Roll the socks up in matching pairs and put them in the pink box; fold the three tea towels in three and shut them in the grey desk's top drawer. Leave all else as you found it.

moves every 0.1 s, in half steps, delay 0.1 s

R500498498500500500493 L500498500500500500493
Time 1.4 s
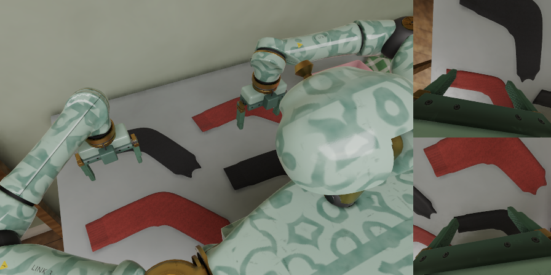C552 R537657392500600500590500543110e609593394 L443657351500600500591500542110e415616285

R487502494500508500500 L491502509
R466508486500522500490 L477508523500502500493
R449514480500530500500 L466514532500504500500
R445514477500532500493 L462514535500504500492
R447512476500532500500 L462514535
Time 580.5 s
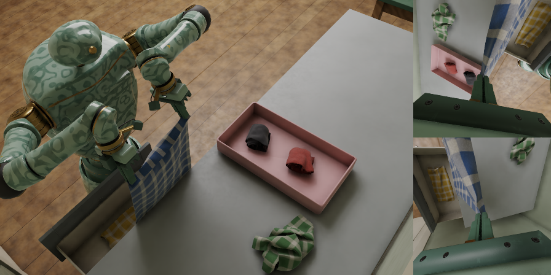C554 R437731386519595476582471450002e364705373 L472730442530595494418529550002e483692510

hold
hold
hold
hold
hold
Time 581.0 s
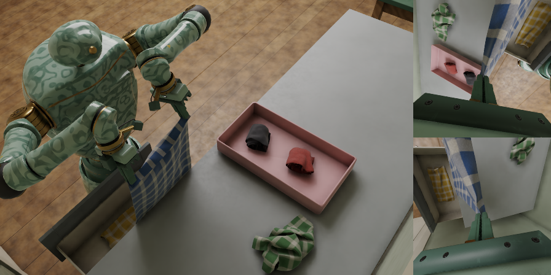C554 R437731386519595476582471450002e364705373 L472730442530595494418529550002e483692510

hold
hold
hold
hold
hold
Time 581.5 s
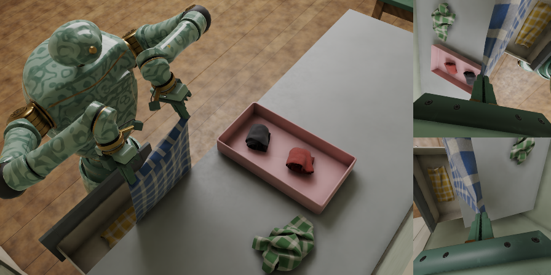C554 R437731386519595476582471450002e364705373 L472730442530595494418529550002e483692510

hold
B498499498
B488496491
B473491480
B459487470
B451485465
B449484463
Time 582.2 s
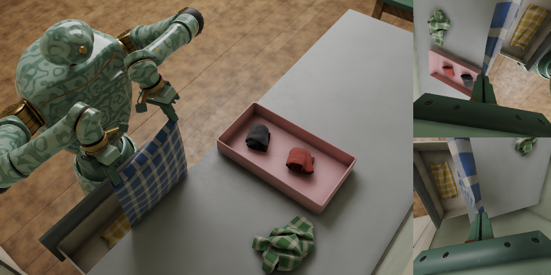C554 R417731386517595475578471445002e339705380 L456730440530595492422529555002e469692507

B454485466
B465489474
B480494485
hold
hold
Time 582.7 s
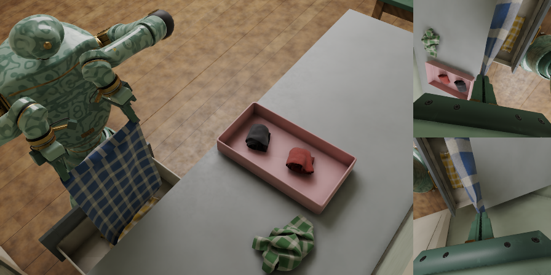C554 R389730390516595473573471438002e315706389 L432730440529595489427530562002e454692506

hold
hold
hold
hold
hold
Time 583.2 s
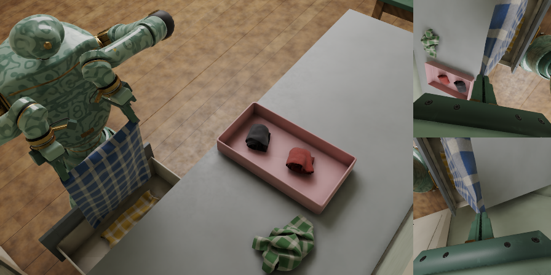C554 R389731390515595473573471438002e315705389 L432730440529595489427529562002e454692506

hold
hold
hold
hold
hold
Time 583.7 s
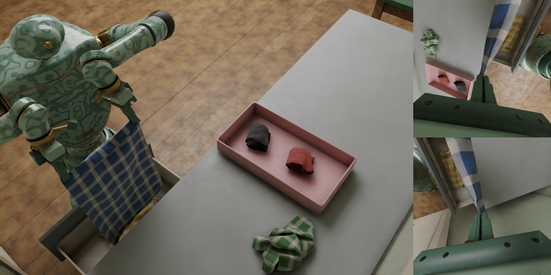C554 R390731390515595473573471438002e316705389 L432730440529595489427529562002e454692506

hold
hold
hold
hold
hold
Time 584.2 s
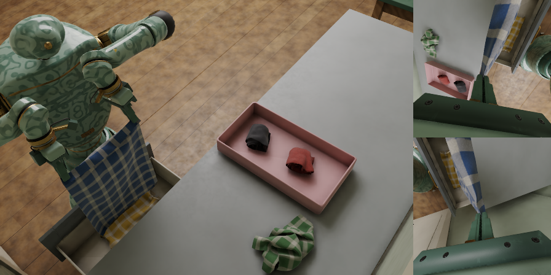C554 R390731390515595473573471438002e316705389 L433730440529595489427529562002e454692506

hold
hold
hold
hold
hold
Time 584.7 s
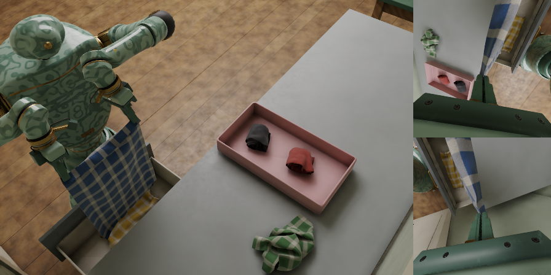C554 R390731390515595473573471438002e316705389 L432730440529595489427529562002e454692506

hold
hold
hold
hold
hold
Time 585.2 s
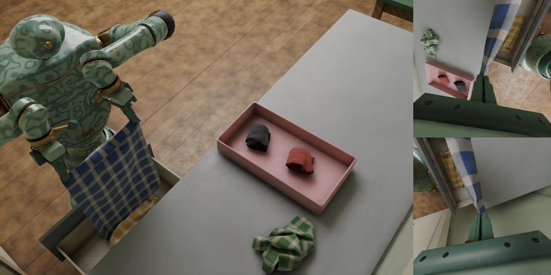C554 R390731390515595473573471438002e316705389 L432730440529595489427529562002e454692506

hold
hold
hold
hold
hold
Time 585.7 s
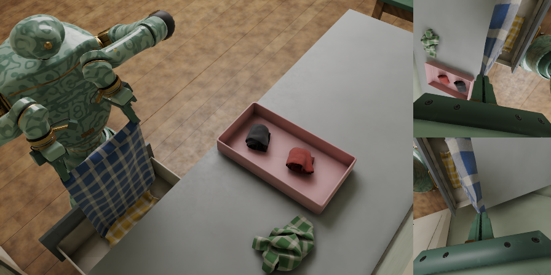C554 R390731390515595473573471438002e316705389 L432730440529595489427529562002e454692506

hold
hold
hold
hold
hold
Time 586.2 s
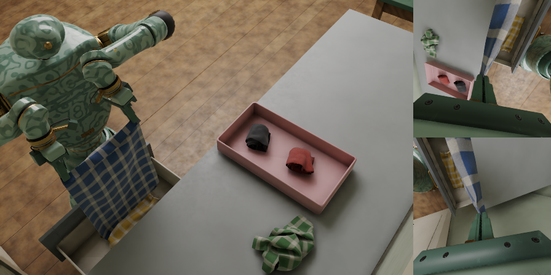C554 R390731390515595473573471438002e316705389 L432730440529595489427529562002e454692506

hold
hold
hold
hold
hold
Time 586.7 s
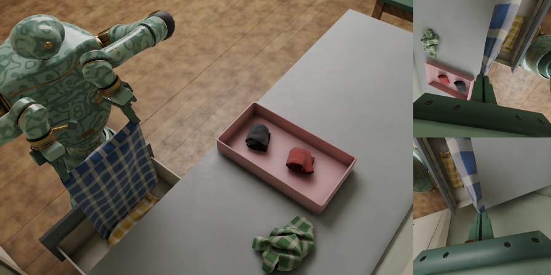C554 R390731390515595473573471438002e316705389 L432730440529595489427529562002e454692506

hold
hold
hold
hold
hold
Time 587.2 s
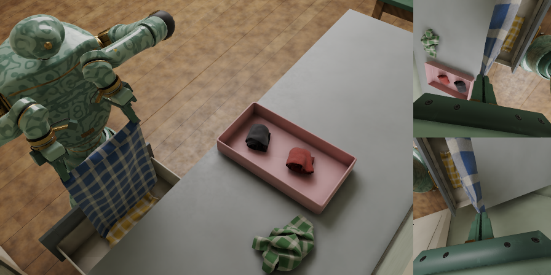C554 R390731390515595473573471438002e316705389 L432730440529595489427529562002e454692506

hold
hold
hold
hold
hold
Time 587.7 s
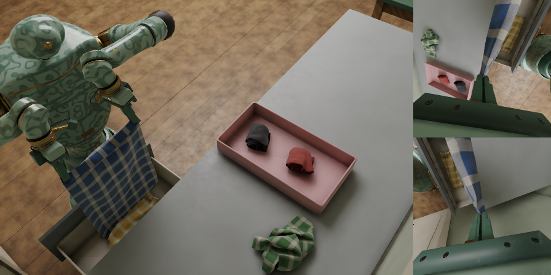C554 R390731390515595473573471438002e316705389 L432730440529595489427529562002e454692506

hold
R493512506501500503500 L493512506502500501500
R485526512 L485526512503500503500
R482534515503500503500 L482534515505500504500
R482532515504500506500 L482534515505500504500
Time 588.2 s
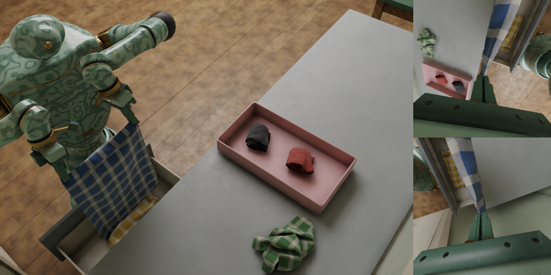C554 R388734391514596474573472438002e315706388 L431734441528596490427527562002e455693506

R484532515 L482534515505500504500
R484534515502502505500 L482534515
R482534515502502505500 L482534515505500504500
R482534515504500506500 L482534515504500506500
R483532513505500504500 L484534515504500506500
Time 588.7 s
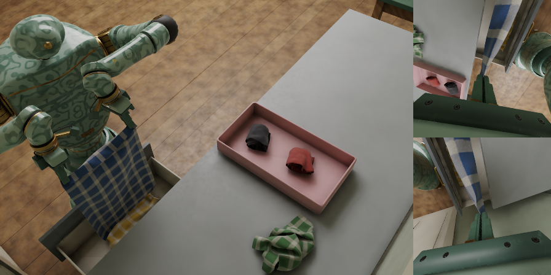C554 R384743395509597476574477437002e312710387 L426743444525597494426522563002e457696505

R483532513505500504500 L484534515505500504500
R482532515502500505500 L482534515505500504500
R482532515502500505500 L480532514
R484532515 L482532515503500503500
R484530515501500503500 L484530515e505520491
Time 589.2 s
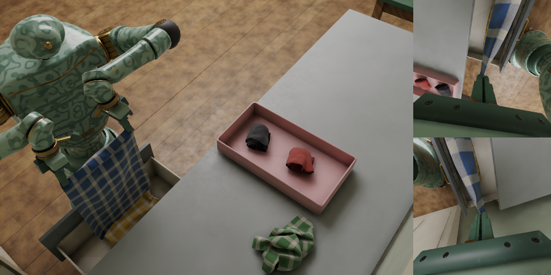C554 R379753398505598479575482436002e309714385 L422753448521598498425518564002e458700503

R484528515501500503500 L484528515504500501500
R484528515501500503500 L484528515504500501500
R482528515501502503500 L482528515
R482530515500502504500 L482528515502500501500
R482528515500500504500 L482528515504500501500
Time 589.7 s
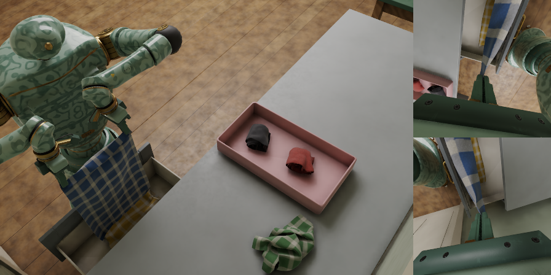C554 R374761402503598480575485436002e307717384 L417761452520598500425516564002e459704501

R484528513 L486530514
R493528506 L493530506
R503530499502500501500 L503530499
R508530495e510532495 L508530495
R510530491e508528496 L512528492
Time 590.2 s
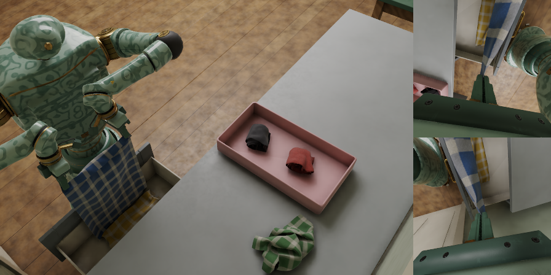C554 R373768403501598481575486436002e306721384 L416768453520598502425514564002e460708499

R516528487e510524497 L516528487
R521530482e516526497 L521530482
R525532479e520534497 L525532479
R525530477e518530498 L527532480
R526524476498500499500 L527526478
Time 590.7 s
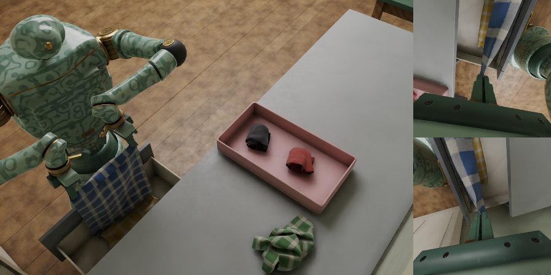C554 R379776398501598481575487436002e310729383 L421776449520598502425514564002e462715498

R528520476 L531520475
R531520475499500497500 L531518473499500497500
R533518474 L533518474
R531518473497500497500 L531518473e506530500
R531516473 L531518475496500499500
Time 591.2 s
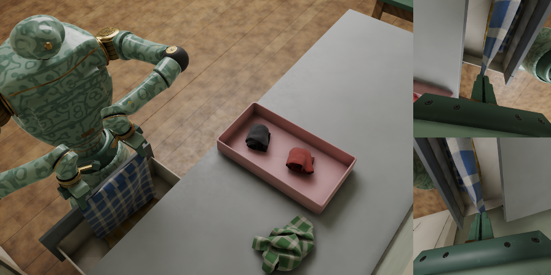C554 R387782392502598480575486436002e315734383 L429782442520598502425515564002e463722497

R531518475 L531518473
R531518473499500497500 L533518474
R531518473 L531518473499500497500
R529516474497500497500 L528516476
R518510485 L518510485
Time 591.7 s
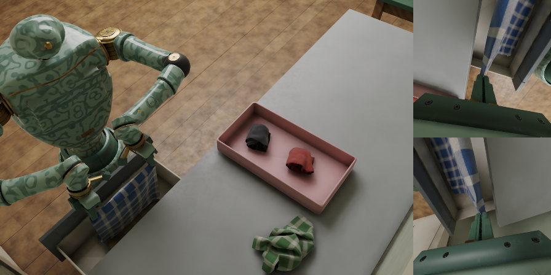C554 R395787384503598479575484436002e321739384 L438787435522598500425516564002e464729496

hold
hold
hold
hold
hold
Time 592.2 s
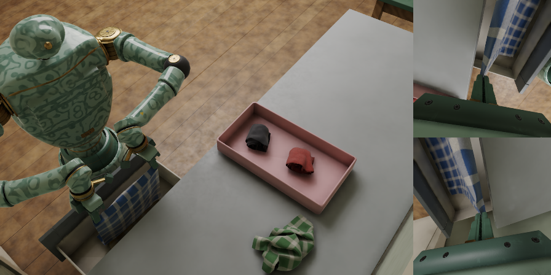C554 R396788383504597478575482436002e322741384 L439788433522598500425517564002e463730496

hold
hold
hold
hold
hold
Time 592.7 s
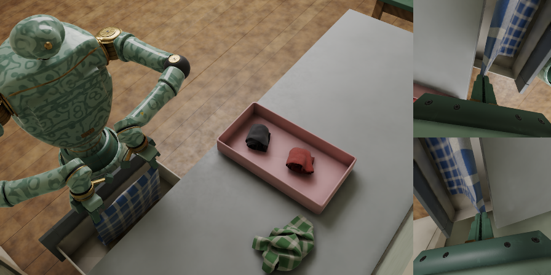C554 R396788383504598478575482436002e322741384 L439788433522598500425517564002e463730496

hold
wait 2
R507510494 L507510494
R515524488 L515524488
R519530484 L519532484500502500500
R519530484 L519530484498502499500
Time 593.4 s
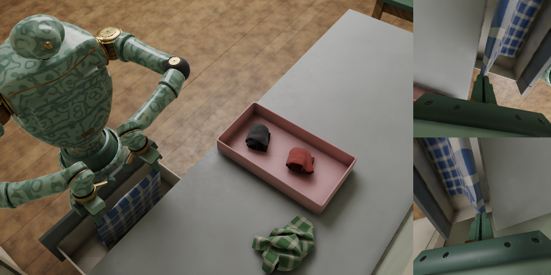C554 R398791382504598479575483436002e323742384 L441791432522598500425517564002e463732496

R518528485 L516528485
R518528485 L516528485
R518530485 L518528485
R517530483 L518528485
R516528485 L518530485
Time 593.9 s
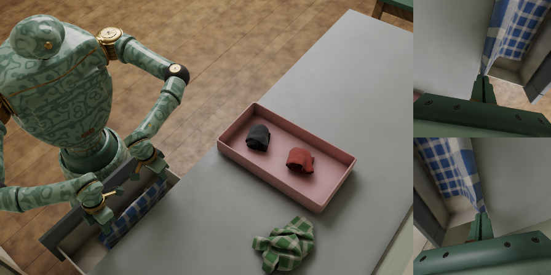C554 R403799377504598479575483436002e328748386 L446799427522598499425517564002e462739494

R513526488499500502500 L515528488
R496522505501500503500 L497522503500502500500
R477516521501502503500 L475514521501502503500
R464510529501502503500 L463510531503500503500
R463510531503500503500 L463510531
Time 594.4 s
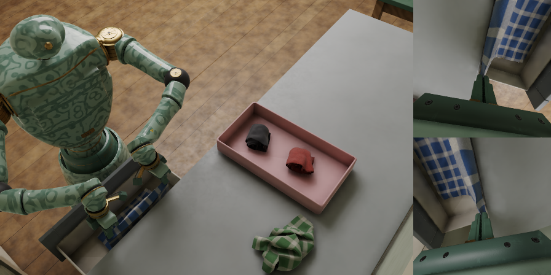C554 R402805379502598479575484436002e327752387 L444805429521598500425516565002e462743494

R466510528505500504500 L468510529505500504500
R471508526505500504500 L471508526
R472504524504500506500 L472504524505500504500
R472504524504500506500 L472504524504500506500
R473504522 L473504522
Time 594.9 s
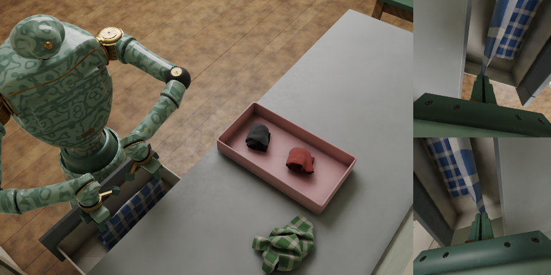C554 R394807385499598482576489435002e322752386 L437807435518598503425511565002e463743496

R475508523503500503500 L475506523503500503500
R475514523504500506500 L475514523505500504500
R475524521506500507500 L475524521504500506500e499522504
R477528521506500507500 L475530521504500506500
R477530521504500506500 L478528520504500506500
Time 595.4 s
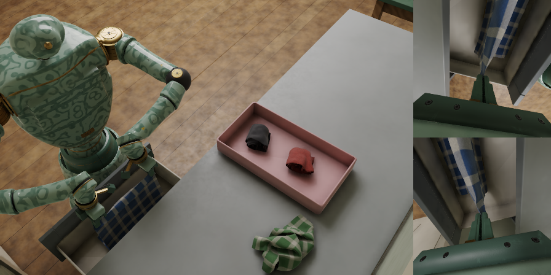C554 R388811390495599486576494435002e319753385 L431811440514599506424507565002e463745496

R477528521504500506500 L478528520504500506500
R476528519505500504500 L477530521504500506500
R476528519505500504500 L477530521504500506500
R475530521504500506500 L475528521504500506500
R477530521504500506500 L476528519504500506500
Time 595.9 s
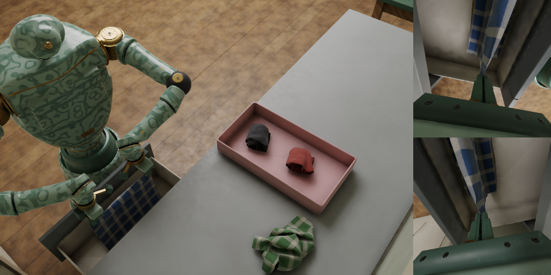C554 R382819395491599489576500435002e316756386 L425819445509599510424501565002e462751497

R480528520504500506500 L479526518505500504500
R487516512 L484518513
R494504504 L493506506
hold
hold
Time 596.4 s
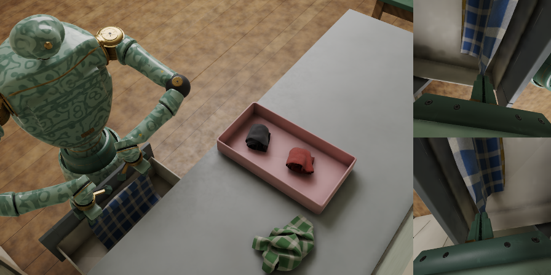C554 R379824398488599492576504435002e315759386 L421824448507599512424497565002e461754497

hold
hold
hold
hold
hold
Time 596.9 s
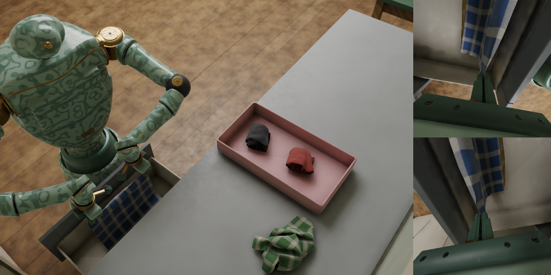C554 R379824398488599492576504435002e315759386 L422824448507599512424497565002e461754497

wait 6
R490510509504500501500 L490510509502500505500
R481522516505500504500 L481522516504500508500
R475530521507502505500e485524505 L477530521504500508500
R475528521507502505500 L478528520502500507500
R475528521508500503500 L476528519504500508500
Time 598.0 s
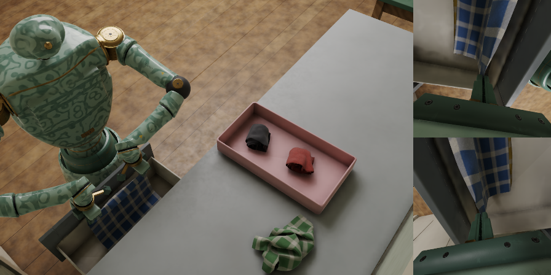C554 R375829402485599496575509435002e313763387 L417829452502599514424492565002e461759498

R478528520508500503500 L475528521504500508500
R477530521507500505500 L475528521504500508500
R480528518507500505500 L480528518502500507500
R493526506 L495526507502500505500
R507522492 L509524493
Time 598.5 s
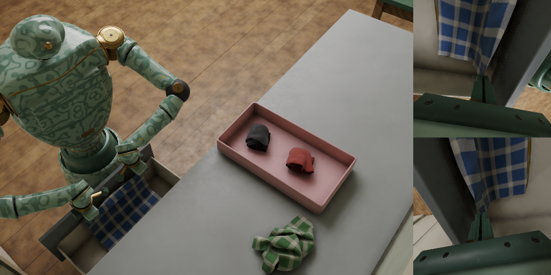C554 R370837406482598501575514436002e310767389 L413837456496598517425486565002e460765500

R519516484498500499500 L519516484500500500500
R524508481496500499500 L524508481499500497500
R525504479496500499500 L525504479498500495500
R525504479496500499500 L525504479
R523506479496500499500 L525506479499500497500
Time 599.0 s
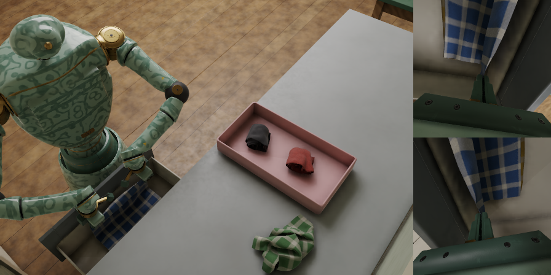C554 R375840401483599500575513435002e314768390 L418839451498599517425487565002e459766500

R522506480496500499500 L521508482499500497500
R515516488496500499500 L515518488500500496500
R507528494 L506526496501500496500
R503534499497500501500 L503534499
R501534498497498503500 L503534499501500498500
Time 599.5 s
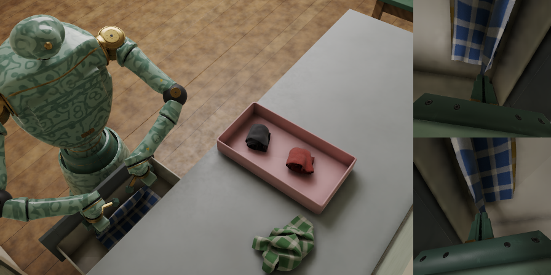C554 R379844398483599498575511435002e318770391 L422844448500598517425489565002e457767498

R502534501 L503534499503500499500
R503534499496500500500 L503534499503502497500
R507532492494500498500 L509532493500502496500
R516528487494500498500 L515530488496500492500
R521528484493500495500 L519528484496500492500
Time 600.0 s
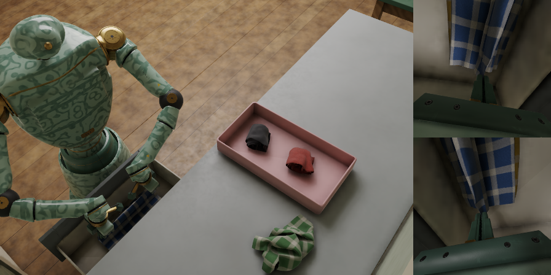C554 R381854396482598494576509435002e322776395 L424854446503598518425491565002e452773496

R518526485493500495500 L518526485496500492500
R510516489 L512516492
hold
hold
L500498500
hold
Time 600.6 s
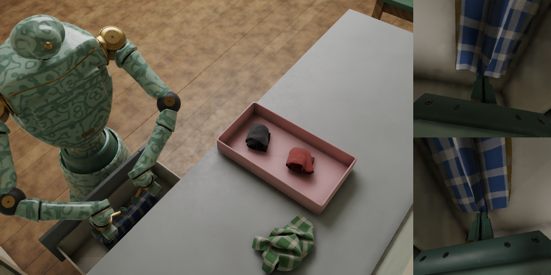C554 R384858394485598491576506435002e324778397 L427858444507598517424494565002e450775496

hold
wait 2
R496486505502500501500 L494486504501500503500
R490472509503500503500 L491472507504500506500
R488466510506500507500 L488466508504500506500
R488466508506500507500 L488468510506500507500
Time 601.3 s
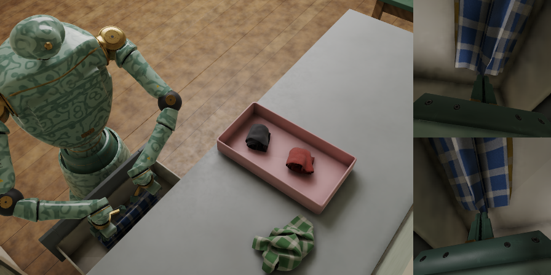C554 R383854395483598492576507435002e323776396 L426854445504598518424492565002e451773496

R490468509507500505500 L488468508506500507500
R490466511507500505500 L488466510505498508500
R482466515512500509500 L482468515506498513500
R479468518517502513500 L479468518508498520500
R477468521520502514500 L476468519509498522500
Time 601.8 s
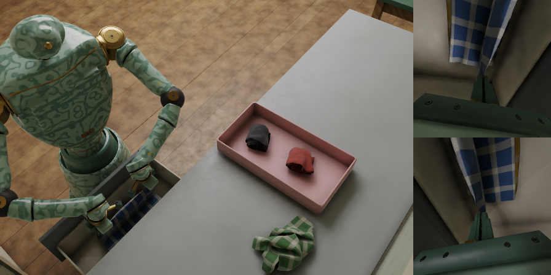C554 R379845398477597501575519436002e321771392 L421845448494597523425480563002e455769497

R475470521521502512500 L475470521509500521500
R472480524517502511500 L474480524508500518500
R471494526512502509500 L471492526508498514500
R471500526509500510500 L469500525507498511500
R472502524510500508500 L472502524507500511500
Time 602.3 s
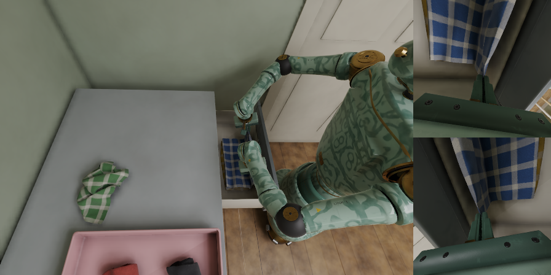C557 R568728412532594510405532498002e599656456 L570728346534594491594467502002e569655284

R522508502 L521510500
R504516500 L502516499
R486514499503500501500 L486514499499500503500
R475510500503500505500 L477510499498500505500
R470508500504498507500 L472508499497500506500
